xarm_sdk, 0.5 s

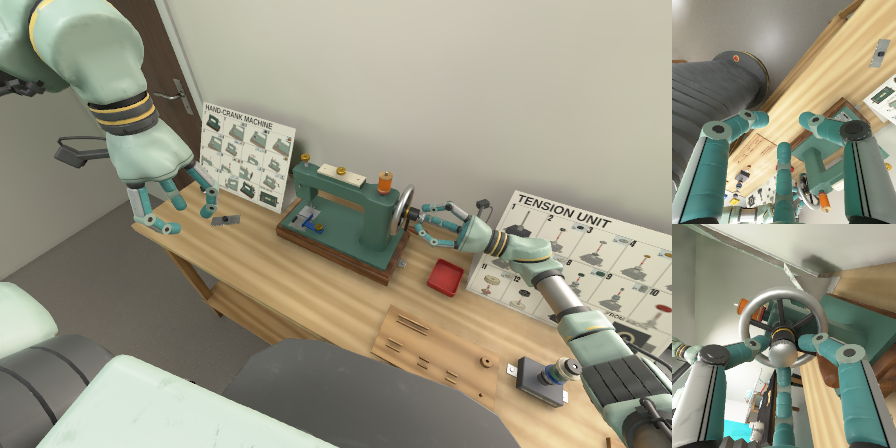R 606 -34 214, 17 99 0, -16 3 -99, 39, tips 0 -28 147, 25 13 147, -23 13 147. L 305 349 397, -1 0 -100, 50 86 -1, 40, tips 0 28 146, 24 -14 147, -24 -14 146. Base. Head 19 48. Camera 101 27 700, 63 22 -74, 32 -95 0
right.set_servo_cartesian([605.7, -34.2, 213.6, -90.1, 9.2, -9.9])
right.set_gripper_position(234)
right.move_thumb(0.0, -28.3, 147.2)
right.move_index(24.9, 13.0, 146.7)
right.move_middle(-22.7, 13.4, 146.9)
left.set_servo_cartesian([305.0, 349.2, 397.4, -179.7, -0.2, 149.8])
left.set_gripper_position(238)
left.move_thumb(0.0, 28.0, 146.1)
left.move_index(24.2, -14.1, 146.6)
left.move_middle(-24.0, -13.6, 146.4)
base.move(0.0, 0.0, 0.0)
head.move(18.9, 47.7)

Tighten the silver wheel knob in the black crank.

right.set_servo_cartesian([605.8, -33.7, 213.9, -90.2, -27.5, -9.9])
right.set_gripper_position(95)
right.move_thumb(0.0, -20.9, 146.0)
right.move_index(17.7, 10.3, 146.7)
right.move_middle(-16.6, 9.2, 147.0)
left.set_servo_cartesian([304.6, 349.0, 397.6, -179.7, -0.2, 149.8])
left.move_thumb(0.0, 27.5, 146.1)
left.move_index(24.3, -14.2, 146.6)
left.move_middle(-23.4, -13.9, 146.4)
